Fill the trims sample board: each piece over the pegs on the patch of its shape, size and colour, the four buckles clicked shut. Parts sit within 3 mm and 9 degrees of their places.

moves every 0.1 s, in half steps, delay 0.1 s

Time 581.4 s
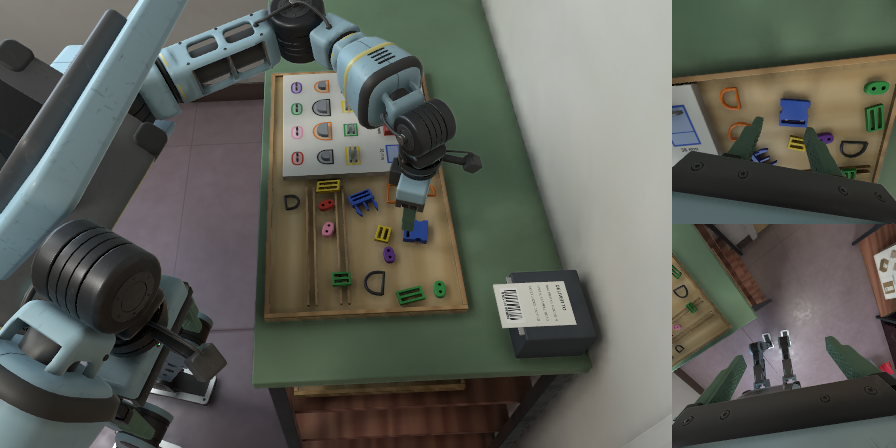C555 R453653306500600500473500404110e412628248 L529717404499600501484501401057e480659463

L501508489500484500500
hold
L500500500
L500500500500500500500
L500502500
L500510500
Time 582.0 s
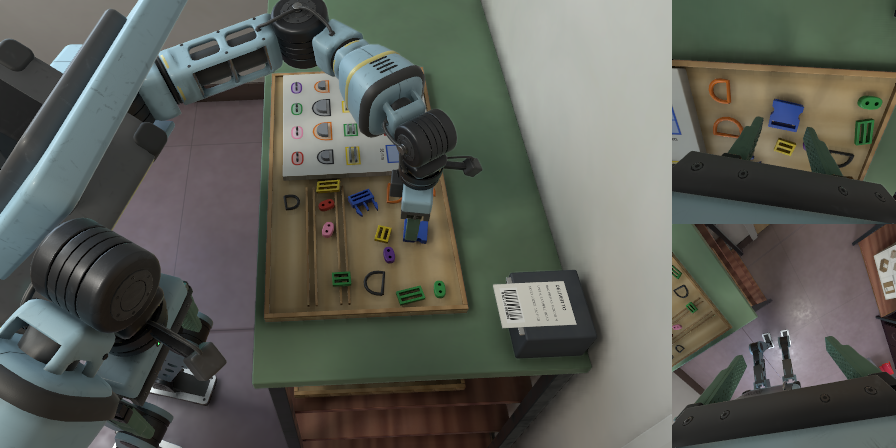C555 R453653306500600500473500404110e412628248 L529718403499600501488501401057e481659462

L500520500
L500526500
L500528500
L500524500
L500516500
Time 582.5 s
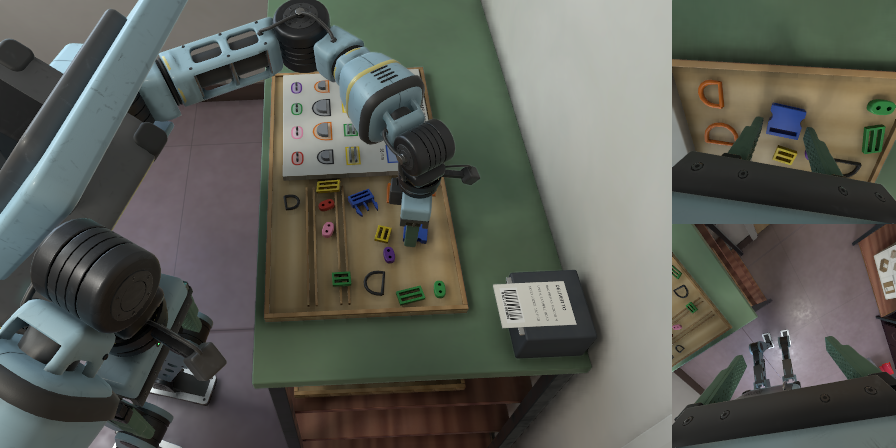C555 R453653306500600500473500404110e412628248 L529724403499600501488501401057e481662462

L500508500
L500504500500500500460
L500502500500500500460
L500500500500500500460
L500500500500500500490
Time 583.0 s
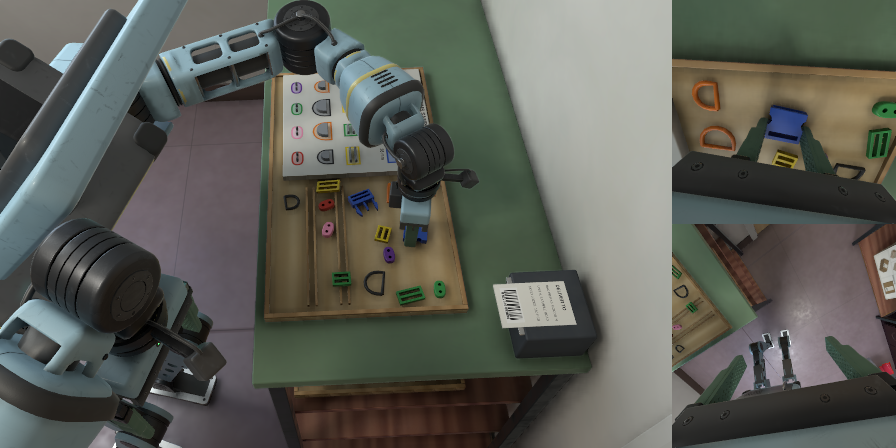C555 R453653306500600500473500404110e412628248 L529725403499600501488501401045e481663462

L500498500500500500490
L500488500500500500490
L499476502
L500466504500506500500
L500462512500516500500
L502468524500536500500
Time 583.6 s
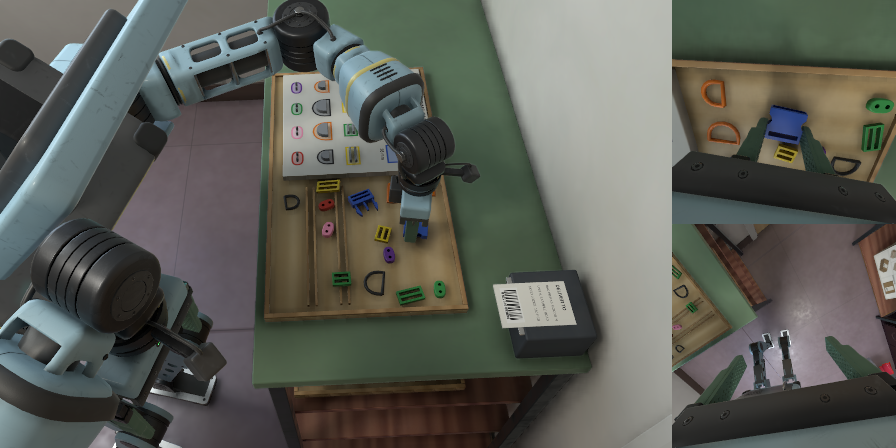C555 R453653306500600500473500404110e412628248 L529720403500600501485501401045e481660463

L504476534500558500500e489490524
L504482541500574500500e485494526
L504486541500582500500e485496526
L503492543500586500500e483500530
L505492544500588500500
